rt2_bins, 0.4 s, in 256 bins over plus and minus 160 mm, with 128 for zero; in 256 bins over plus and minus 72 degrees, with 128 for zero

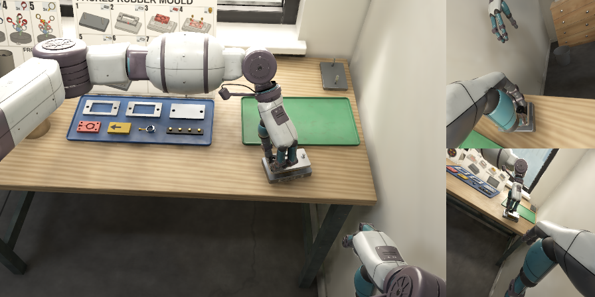R 739 199 176, 0 0 -100, 14 99 0, 119, tips 21 -14 152, 30 130 154, 6 130 155. L 638 560 66, 0 0 -100, -55 83 0, 15, tips 22 -41 153, 34 -76 154, 9 -77 154. Base. Camera 475 -55 916, 3 61 -79, 100 -4 1

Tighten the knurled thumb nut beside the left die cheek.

0 128 128 128 128 128 128 0 128 128 128 128 128 128 128 128 128 129 128 128 128 128 59 255 127 131 129 128 127 128 128 127 128 128 128 128
